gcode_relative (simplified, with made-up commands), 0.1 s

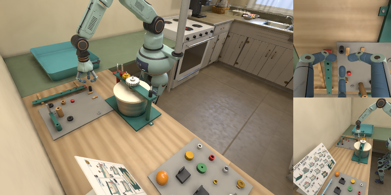R 534 -9 89, -1 0 -100, 49 87 0, 32, tips 0 -24 132, 21 12 132, -21 12 133. Base. Camera 828 817 661, -55 -53 -64, -74 67 7

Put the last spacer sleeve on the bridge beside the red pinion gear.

G91 G1 X0.4 Y0.1 Z-1.7
